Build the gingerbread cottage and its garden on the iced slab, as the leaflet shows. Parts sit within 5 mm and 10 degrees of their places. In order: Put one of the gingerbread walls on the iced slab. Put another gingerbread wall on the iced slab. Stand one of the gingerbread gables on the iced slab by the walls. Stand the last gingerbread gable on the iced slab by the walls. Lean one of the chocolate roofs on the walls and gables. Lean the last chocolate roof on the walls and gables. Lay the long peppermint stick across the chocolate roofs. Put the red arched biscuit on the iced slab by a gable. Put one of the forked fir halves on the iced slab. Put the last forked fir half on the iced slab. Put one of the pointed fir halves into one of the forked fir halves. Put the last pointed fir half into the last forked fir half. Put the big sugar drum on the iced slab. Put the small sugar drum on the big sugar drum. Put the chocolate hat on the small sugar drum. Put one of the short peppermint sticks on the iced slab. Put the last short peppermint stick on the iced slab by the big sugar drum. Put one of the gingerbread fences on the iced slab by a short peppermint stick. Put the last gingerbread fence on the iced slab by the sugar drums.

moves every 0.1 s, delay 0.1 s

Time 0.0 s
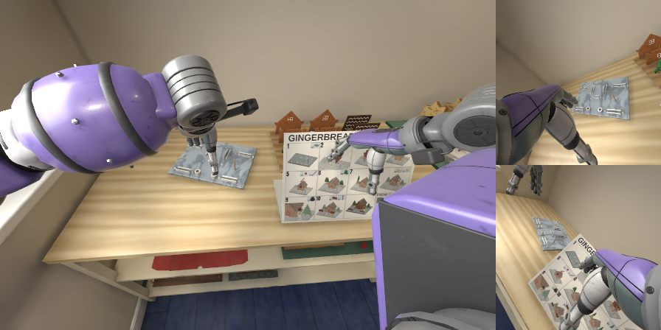C546 R558577322500600500457500590096t515488623i521606624m504606625r487607622e610570254 L473573333500600500543500410096t515512623i521394624m504394625r487393622e418533274

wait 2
Ri501500500r500489501
Ri502500500m501500500r500458494
Rm502500500r502436467
Rm502500500r503449447
Ri501500500r502477457
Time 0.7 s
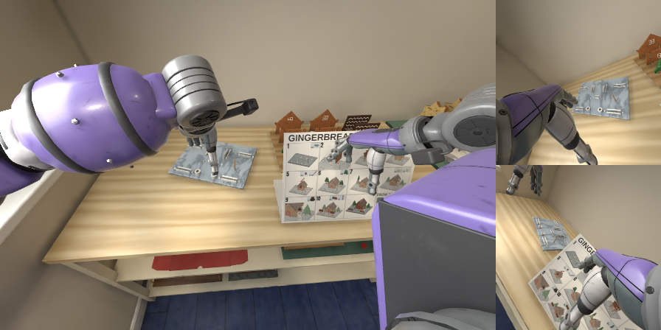C546 R558577322500600500457500590096t515488623i523605624m505606625r488563614e610570254 L473574333500600500543500410096t515512623i521394624m504394625r487393622e418533274

Rr501496478
Rr500499493
Ri500498501r500500495
R500494501t500506501i500491501m500494500
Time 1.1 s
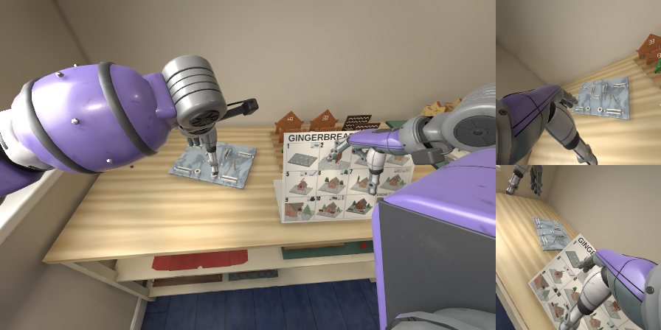C546 R558577322500600500457500590096t515488623i524605624m506606625r490540571e610570254 L473574333500600500543500410096t515512623i521394624m504394625r487393622e418533274

R499486503499500499500t500511501i500486501m500488500
R497477511498501495500t500511501i500488500m500488500
R494472522496503491500t500513500i500490499m500488500
R492474530494504487500t500513500i500489500m500488500
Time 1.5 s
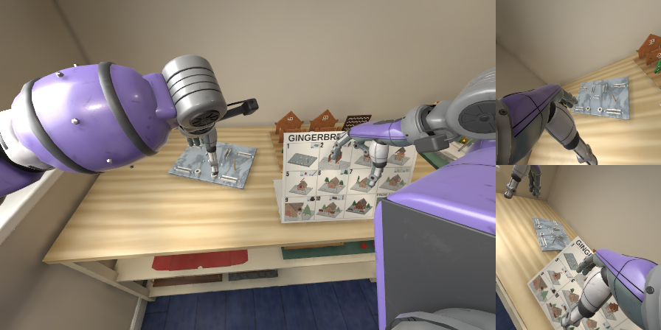C546 R558573323501600499457501590085t515496624i524594626m506598625r490540567e612565261 L473573333500600500543500410096t515512623i521394624m504394625r487393622e418533274

R491481534493505485500t500513500i500488500m500488500
R491487535493505485500t500512500i500494500m500488500
R491490536493505485500t500504500i500495500m500495500
R491494536493504485500t500503500i500497500m500495500
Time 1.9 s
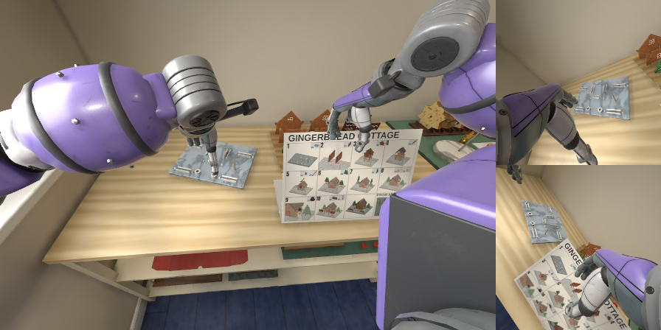C546 R556564335520597489464518592056t515511624i524580625m506583625r490540566e613535283 L473574333500600500543500410096t515512623i521394624m504394625r487393622e418533274

R491496536493504485500t500498500i501500500m500499500
R491498536493504485500t500510499i500496500m500494499r500500498e459453535
R491499536493504486500t500502500i500499500m500499500r500500499e454465534
R491501536494504486500t500507499i499495499m500496499
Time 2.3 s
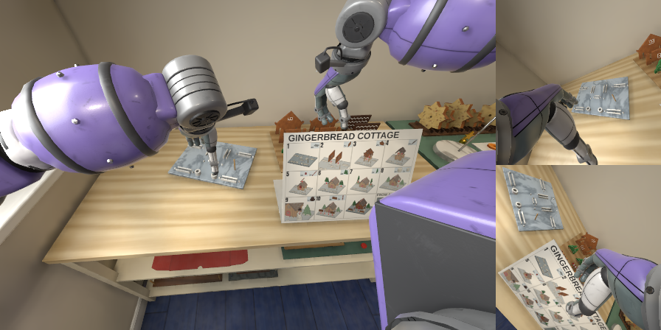C546 R552561352543587475479537590047t515515624i524577625m506577625r490540566e599508299 L473573333500600500543500410096t515512623i521394624m504394625r487393622e418533274

R491502536494504485500t500498500i500501500m500501500r500500501
R495511527495503487500
R503521513497502492500
R511524501499501496500
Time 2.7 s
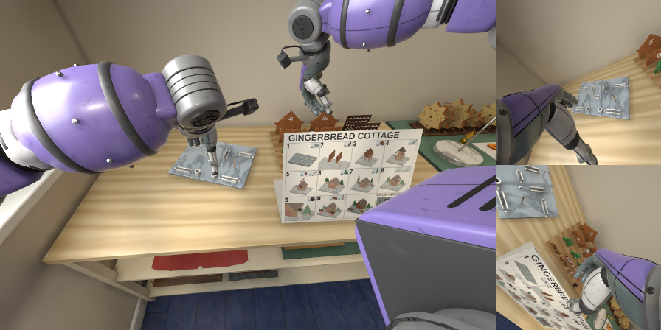C546 R549561365556575464492548587040t515519624i523575625m506575625r490540566e577500312 L473573333500600500543500410096t515512623i521394624m504394625r487393622e418533274

R513518495500500499500
R509512495
hold
R501501499
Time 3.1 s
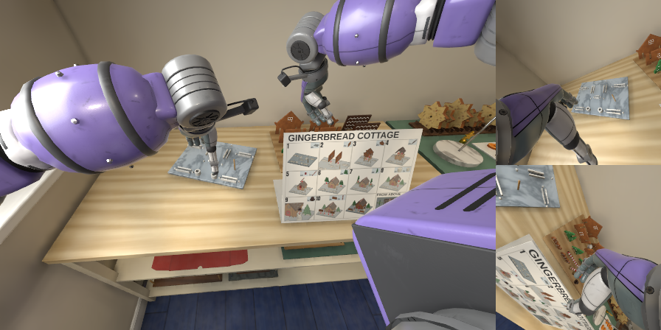C546 R553569365559571462495550586043t515518624i524576625m506576625r490540566e578503312 L473573333500600500543500410096t515512623i521394624m504394625r487393622e418533274

hold
hold
R500500500
hold
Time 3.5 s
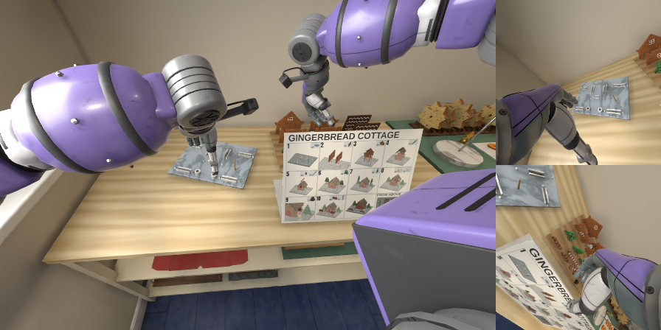C546 R554570365559571462495550587043t515518624i524576625m506576625r490540566e579503312 L473573333500600500543500410096t515512623i521394624m504394625r487393622e418533274

hold
R504506497
R509511494
R513515492
R513515492
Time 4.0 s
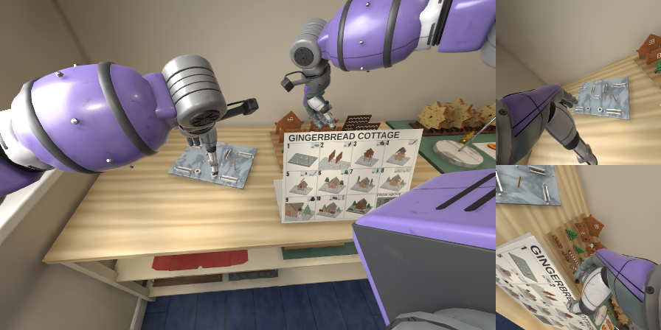C546 R556572364560571462495550587043t515518624i524576625m506576625r490540566e581504312 L473573333500600500543500410096t515512623i521394624m504394625r487393622e418533274

R512515492
R511513493
R506507496
hold
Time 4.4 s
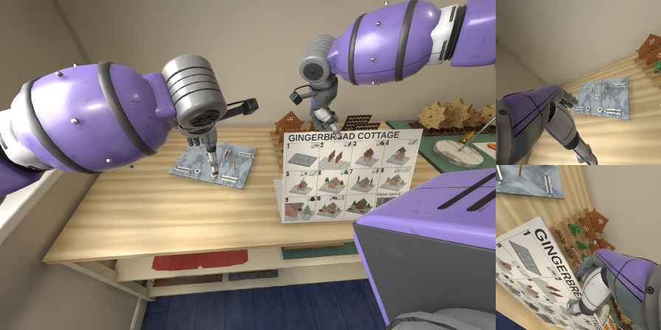C546 R561578361559571462495550587043t515518624i524576625m506576625r490540566e586507309 L473573333500600500543500410096t515512623i521394624m504394625r487393622e418533274

hold
R500501500t500502500i500497500m500498500
Rt500505500i500495500m500496500
Ri500495500
Ri500495500m500496500
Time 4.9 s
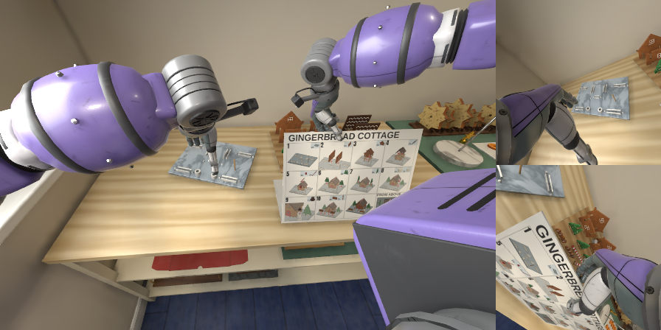C546 R561579360559571462495550587039t515519624i524574625m506574625r490540566e586507309 L473573333500600500543500410096t515512623i521394624m504394625r487393622e418533274

Rt500503500i500495500m500496500
Rt500503500i500495500m500496500
Rt500503500i500495500m500496500
Rt500503500i500495500m500496500
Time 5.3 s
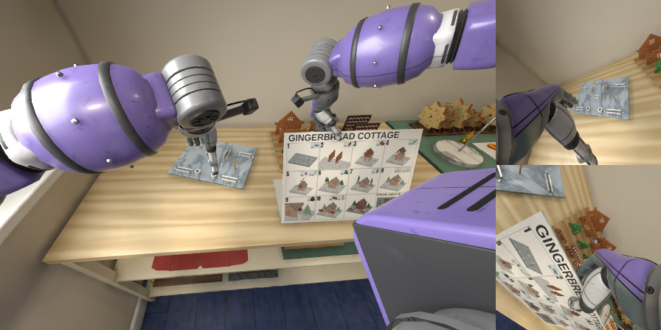C546 R561579360559571462495550587029t515524624i524568625m506569625r490540566e586507309 L473573333500600500543500410096t515512623i521394624m504394625r487393622e418533274

Rt500503500i500495500m500496500
Rt500503500i500495500m500496500
Rt500504500i500495500m500496500
Ri500495500m500496500
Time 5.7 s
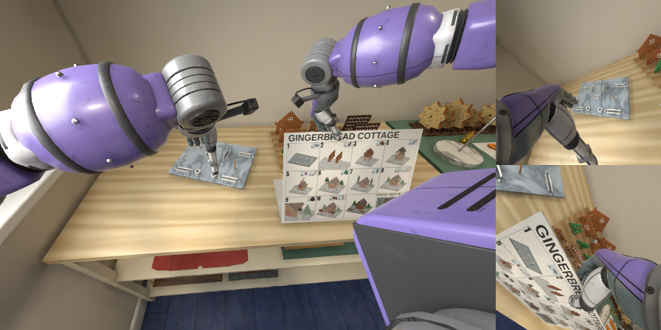C546 R561579360559571462495550587022t515527624i524562625m506565625r490540566e586507309 L473573333500600500543500410096t515512623i521394624m504394625r487393622e418533274

Rt500504500i500495500m500496500
Rt500504500i500494500m500496500
Rt500504500i500494500m500496500
Rt500504500i500499499m500496500
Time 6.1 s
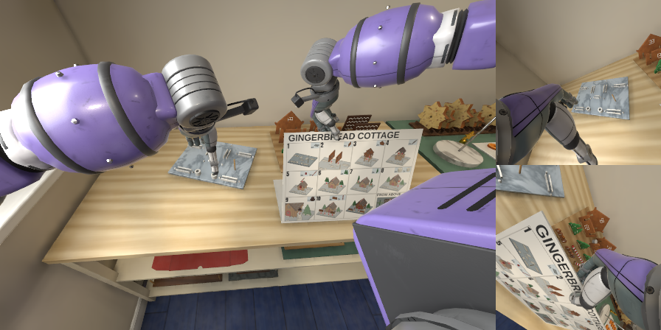C546 R561579360559571462495550587012t515531624i524556626m506560625r490540566e586507309 L473573333500600500543500410096t515512623i521394624m504394625r487393622e418533274

Rt499504500m500496500
Rt499504500m500496500
Rt500504500i500501500m500496500
Rt500504500m500496500
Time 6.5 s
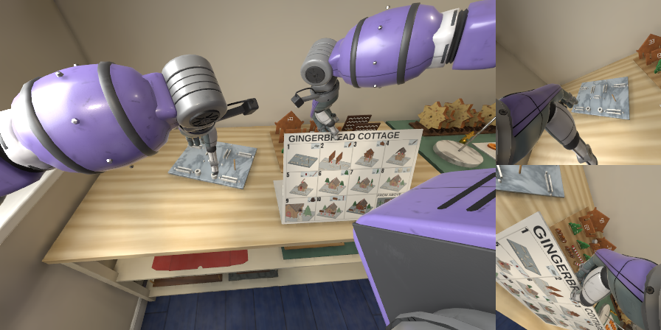C546 R561579360559571462495550587004t515536624i524555625m506555625r490540566e586507309 L473573333500600500543500410096t515512623i521394624m504394625r487393622e418533274

Rt500504500m500501500
Rt501505498i499498499m500497498
Rt502515494i498493497m500492495r500500497
Rt503524489i497489495m499487493
R501500500t503525488i498488495m499486492r500500497
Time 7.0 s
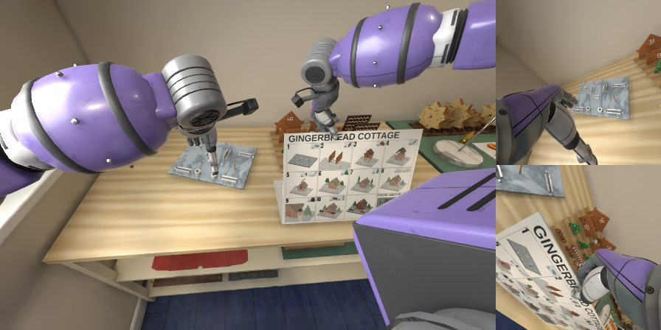C546 R561579360559571462495550587000t515539624i524555625m506554625r490540566e586507309 L473573333500600500543500410096t515512623i521394624m504394625r487393622e418533274

R506499498i498489496r500500497
R514499496
R523500494r500500497
R529500492r500501497
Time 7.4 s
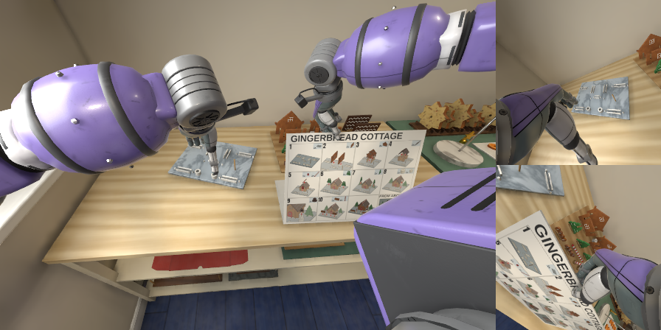C546 R563579360559571462495550587000t515541623i524553624m507553625r490540562e589508308 L473573333500600500543500410096t515512623i521394624m504394625r487393622e418533274

R534500492
R537500493r500501497
R539500494
R538500496
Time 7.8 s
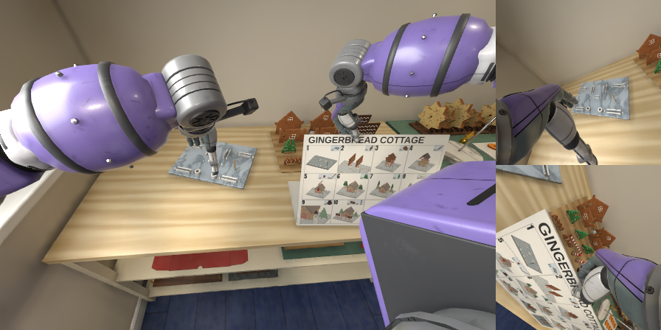C546 R576579357559571463495550587000t516541623i523553625m507553625r490541559e600513300 L473573333500600500543500410096t515512623i521394624m504394625r487393622e418533274

R539500497t502523489i497489495m498487493r500501499
R539500498
R539500498
R539500498
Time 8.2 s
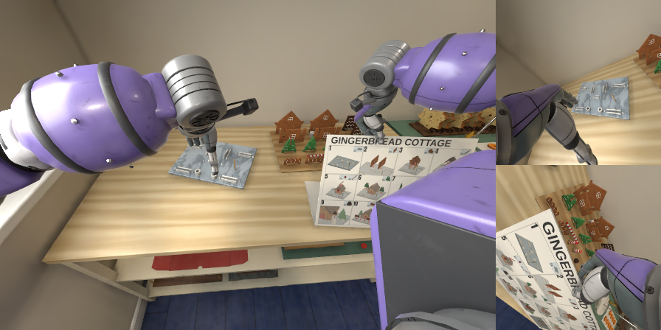C546 R592579355559572462495550587000t515541623i523554625m504553625r490542556e608524291 L473573333500600500543500410096t515512623i521394624m504394625r487393622e418533274

R539500498
R538499498e507520487
R539499499
R539500498
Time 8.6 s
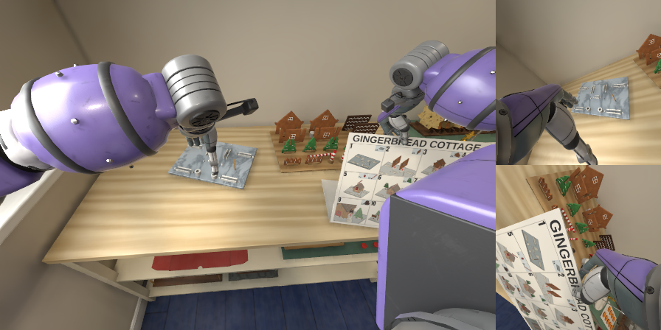C546 R610579355559572462495550587000t515541623i522554625m501551624r490542556e613535284 L473573333500600500543500410096t515512623i521394624m504394625r487393622e418533274

R539500498500500499500t501523489i498487494r500501499
R539500498
R538500499
R538500499
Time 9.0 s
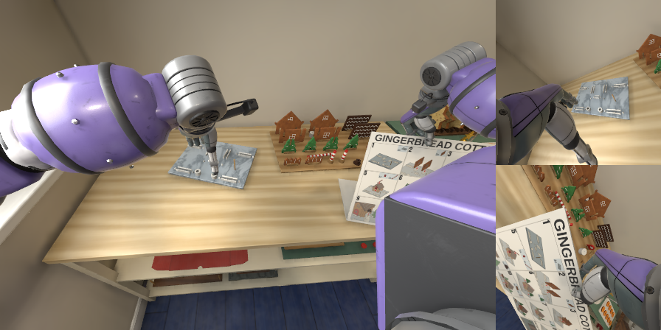C546 R627579354559571462495550586000t515541623i522554625m501551624r490543556e614541280 L473574333500600500543500410096t515512623i521394624m504394625r487393622e418534274

R539500499
R538499500t500523489
R538500502
R537500504
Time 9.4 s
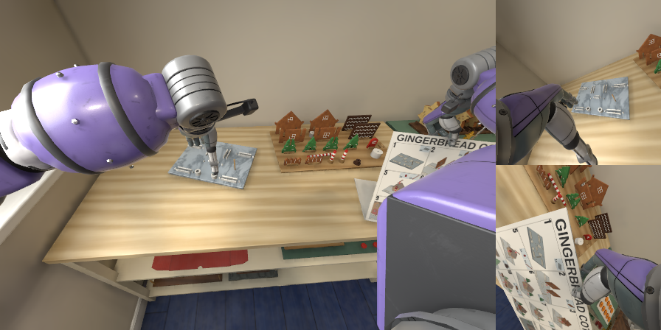C546 R643579354559571462495550586000t515541623i522554625m501551624r490543555e614542280 L473574333500600500543500410096t515512623i521394624m504394625r487393622e418533274

R533500505
R528500505t499523489
R521500505
R515499504t499518493i499490496
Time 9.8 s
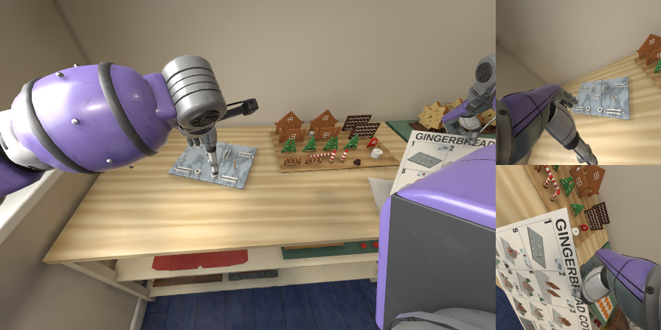C546 R656579355559571462495550586000t515541623i522554625m501551624r490543555e613536284 L473574333500600500543500410096t515512623i521394624m504394625r487393622e418533274

R508499502t500506498i500496499m501497499
Rt500499500i500501500m500501500
Rt500499500i500501500
Rt500499500i499502500m499502500
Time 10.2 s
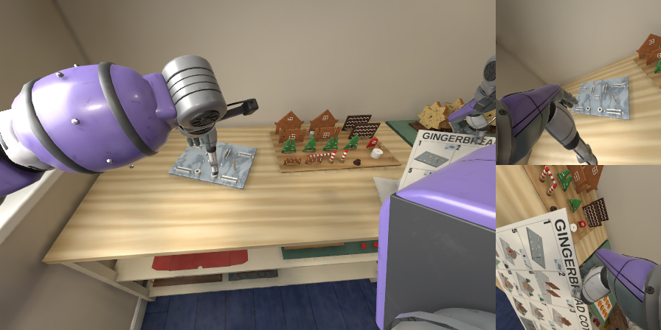C546 R662579356559571462495550586000t515540624i522555625m501551625r490543555e612533286 L473574333500600500543500410096t515512623i521394624m504394625r487393622e418533274

Rt500498500i500502500m499502500
Rt500494500i500506500m500508500r500499503
Rt500488500i501512500m501513500r500497506
Rt500488500i501511500m503513500r500498507
Ri502507500m504509500r500498506
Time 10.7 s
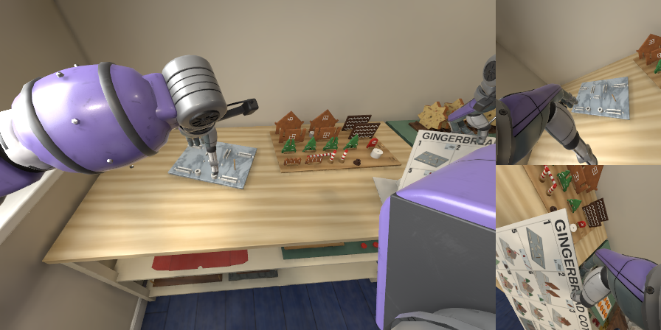C546 R662579356559571462495550587013t515533624i522562625m501560625r490542558e612533286 L473574333500600500543500410096t515512623i521394624m504394625r487393622e418533274

Rr500500505
Rm503502500
R499499501r500500502
R494493504
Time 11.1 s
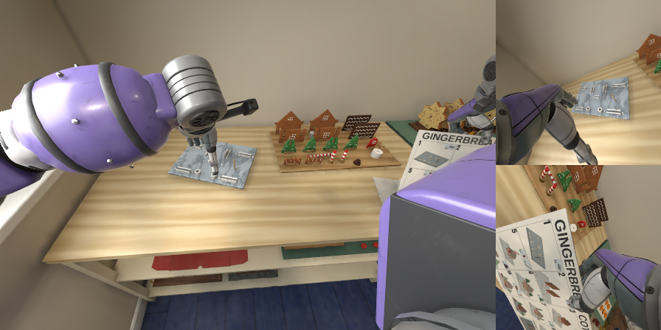C546 R662579356559571462495550587029t515525624i524569625m505569625r490541565e612533286 L473574333500600500543500410096t515512623i521394624m504394625r487393622e418533274

R487485508
R480477512
R478474514
R481477512
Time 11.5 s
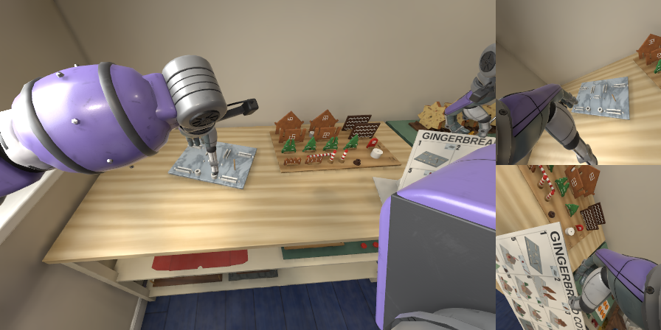C546 R657573359560571462495550587030t515524624i524569625m506569625r490540566e611529287 L473574333500600500543500410096t515512623i521394624m504394625r487393622e418533274

R485482509
R492491505
R498497502
hold
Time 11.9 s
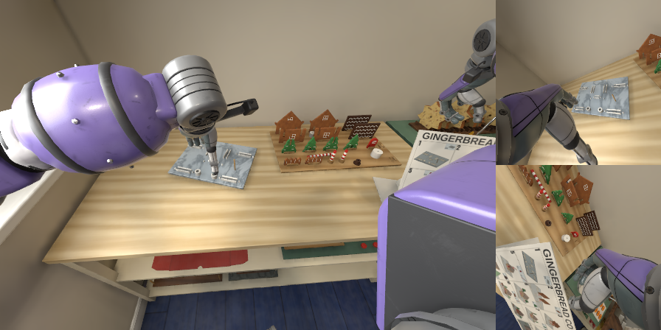C546 R650566363560571462495550587030t515524624i524569625m506569625r490540566e609523290 L473574333500600500543500410096t515512623i521394624m504394625r487393622e418533274

hold
hold
B502498502
B506492509
B513484518
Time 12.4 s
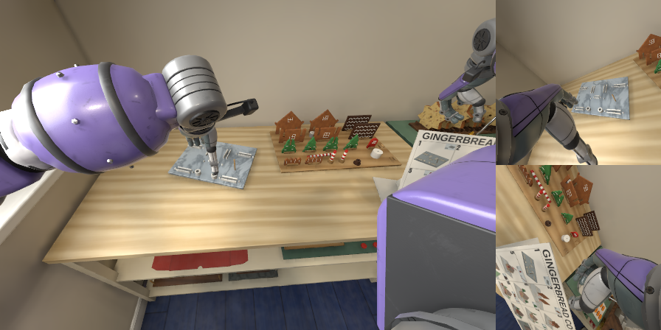C545 R650566364559571462495550587030t515524624i524569625m506569625r490540566e609523291 L473573334500600500543500410096t515512623i521394624m504394625r487393622e418534274

B519476526
B523471531
B525470533
B523472531
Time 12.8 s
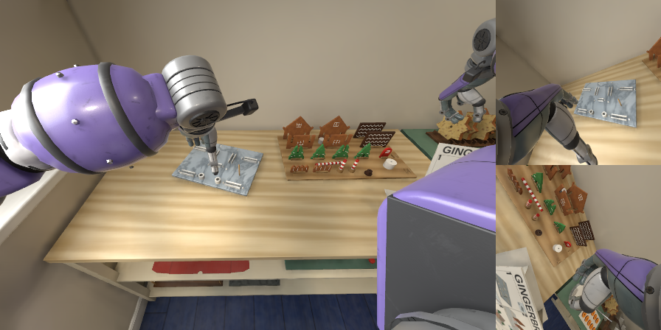C545 R651566364559571462495550587030t515524624i524569625m506569625r490540566e609523294 L473573334500600500543500410096t515512623i521394624m504394625r487393622e418534275

B519476527
B513483519
B507492509
hold
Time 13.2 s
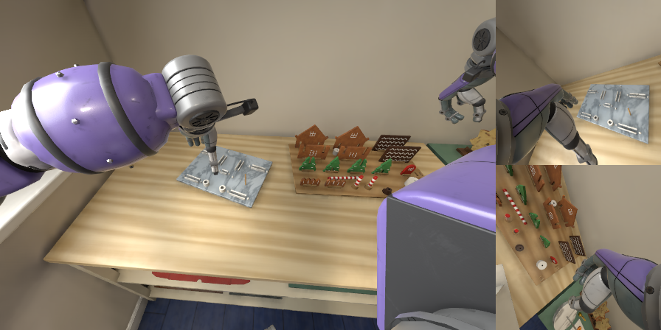C546 R650566363559571462495550586030t515524624i524569625m506569625r490540566e608523290 L473574333500600500543500410096t515512623i521394624m504394625r487393622e418533273

hold
hold
hold
hold
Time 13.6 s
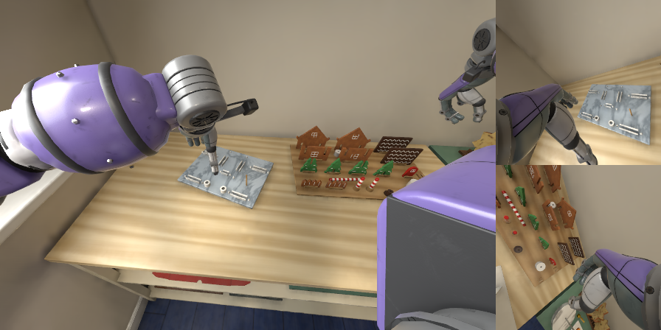C545 R651565364560571462495550587030t515524624i524569625m506569625r490540566e609523291 L473573334500600500543500410096t515512623i521394624m504394625r487393622e418533274

hold
hold
hold
hold
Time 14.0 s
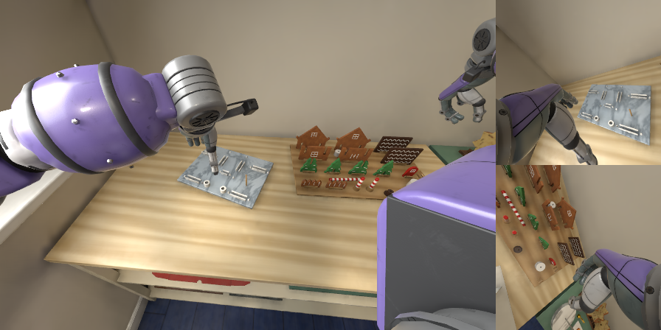C546 R650566363559571462495550587030t515524624i524569625m506569625r490540566e609523291 L473574334500600500543500410096t515512623i521394624m504394625r487393622e418533274

R500502500 L500502500e501507501
R500509500499500500500e500507501 L500510500499500500500e503531503
R500518500e500519503 L500521500e506557505
R500524501499500499500e500529502 L500527500499500499500e509569506
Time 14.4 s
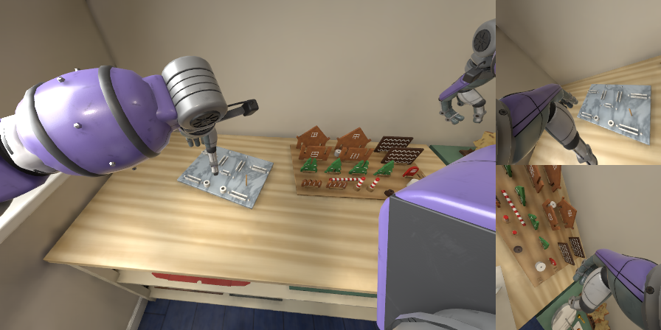C545 R651566363559571462495550586030t515524624i524569625m506569625r490540566e609523290 L473574333500600500543500410096t515512623i521394624m504394625r487393622e419537274

R500525501e501536501 L500525500500500500500e512566505
R500521500501500500500e501537501 L500520500e516560504
R501516499e500534501 L500513500501500501500e514546504
R500508499501500501500e499526502 L500506500501500501500e507525505
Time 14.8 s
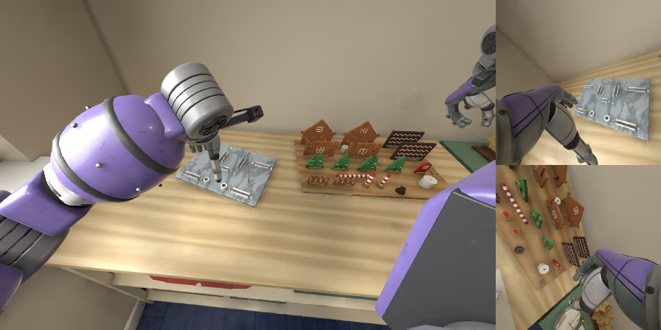C546 R653566359560570462496551586030t515524624i524569625m506569625r490540566e611527286 L475574328501600499543499410096t515512623i521394624m504394625r487393622e425555271

R500501500e499511500 L500500500
Re500500500
hold
L500502500500500500500
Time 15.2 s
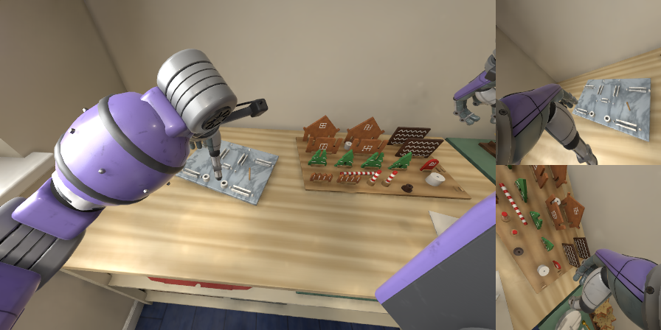C546 R654563357559571463495550587030t515524624i524569625m506569625r490540566e612528285 L476571327500600500543500410096t515512623i521394624m504394625r487393622e428556271

hold
R499501500
R498502501501501500500
R495503503502501501500
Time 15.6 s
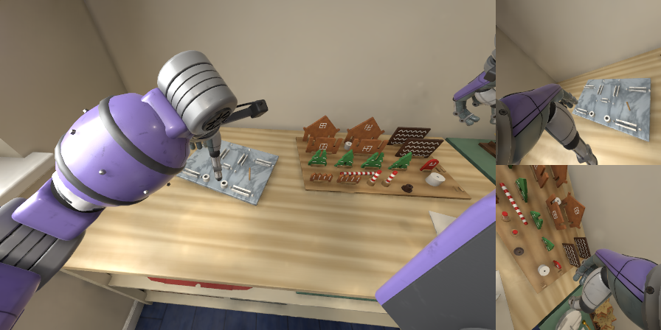C546 R653563357559571462495550586030t515524624i524569625m506569625r490540566e612528285 L476571327500600500543500410096t515512623i521394624m504394625r487393622e428556271

R492505506503502502500
R488508508505503504500e499505501 Le500499500
R484510511506504505500e499509502 Le500498500
R478511514507504506500
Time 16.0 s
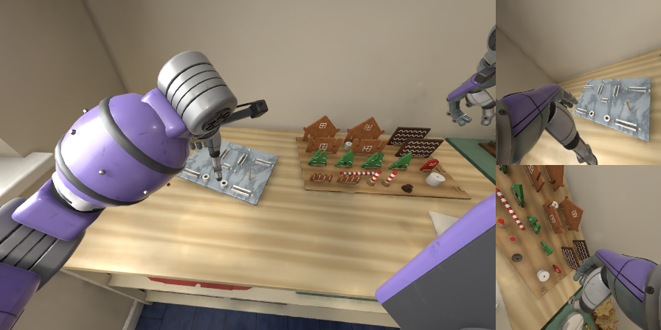C546 R650565359556574464497546589030t515524624i524569625m506569625r490540566e612529285 L476571327500600500543500410096t515512623i521394624m504394625r487393622e428556271

R474511516508505506500
R469511518509505507500
R465510521509505509500e495509507
R460509524510505510500e495505508
